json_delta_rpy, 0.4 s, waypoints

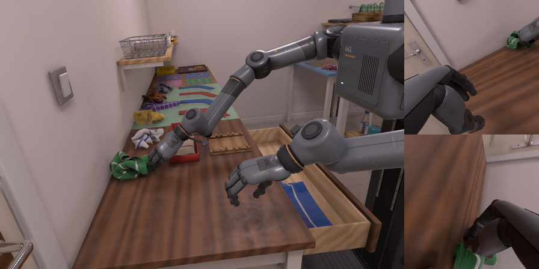R 796 -82 838, 62 -33 -71, 47 88 0, 0, tips 16 40 123, 24 49 124, 6 47 124, -13 48 121. L 529 253 922, 21 -24 -95, -98 -3 -21, 40, tips 17 -18 124, 26 -75 125, 6 -75 124, -15 -75 121. Base. Camera 632 783 1325, -1 -91 -41, -100 5 -8

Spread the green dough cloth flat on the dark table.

{"right": {"position": {"x": -3.8, "y": 3.1, "z": 20.3}, "thumb": {"thumb_x": 1.9, "thumb_y": 13.4, "thumb_z": -5.0}, "index": {"index_x": -1.0, "index_y": -7.9, "index_z": -3.0}, "middle": {"middle_x": 0.0, "middle_y": -3.9, "middle_z": -2.0}, "ring": {"ring_x": -0.4, "ring_y": -0.1, "ring_z": 0.0}}, "left": {"position": {"x": 0.2, "y": 0.0, "z": 0.1}, "thumb": {"thumb_x": 0.1, "thumb_y": 0.3, "thumb_z": 0.0}, "index": {"index_x": 0.5, "index_y": -0.5, "index_z": 0.0}, "middle": {"middle_x": 0.0, "middle_y": -0.1, "middle_z": 0.0}, "ring": {"ring_x": -0.5, "ring_y": 0.0, "ring_z": 0.0}}}
